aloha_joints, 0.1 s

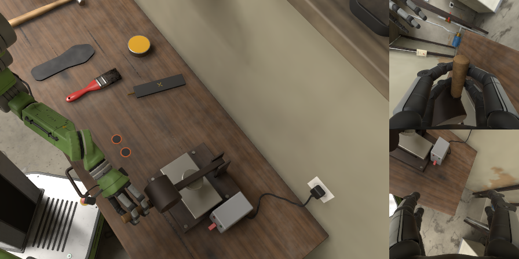R joints 16 26 13 97 151 144 139, 624 -240 305, 46 33 -82, 87 -34 35, 126, tips 18 -74 147, 18 74 147, -18 74 147, -18 -74 147. L joints -28 -25 11 120 24 -45 13, 468 -45 202, 75 -55 -38, -44 2 -90, 4, tips 18 17 149, 18 -3 144, -18 -7 146, -18 16 150. Torso joints 788. Camera 548 -252 1248, 3 43 -90, 98 15 10
[-0.485, -0.440, 0.187, 2.100, 0.424, -0.790, 0.231, 0.03, 0.018, 0.017, 0.149, 0.018, -0.003, 0.144, -0.018, -0.007, 0.146, -0.018, 0.016, 0.150, 0.284, 0.459, 0.227, 1.701, 2.639, 2.520, 2.427, 1.00, 0.018, -0.074, 0.147, 0.018, 0.074, 0.147, -0.018, 0.074, 0.147, -0.018, -0.074, 0.147, 0.788]

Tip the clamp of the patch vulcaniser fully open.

[-0.452, -0.449, 0.245, 2.156, 0.407, -0.823, 0.414, 0.00, 0.018, -0.003, 0.141, 0.018, 0.007, 0.139, -0.018, 0.008, 0.138, -0.018, -0.011, 0.138, 0.282, 0.456, 0.228, 1.704, 2.638, 2.519, 2.428, 1.00, 0.018, -0.074, 0.147, 0.018, 0.074, 0.147, -0.018, 0.074, 0.147, -0.018, -0.074, 0.147, 0.788]
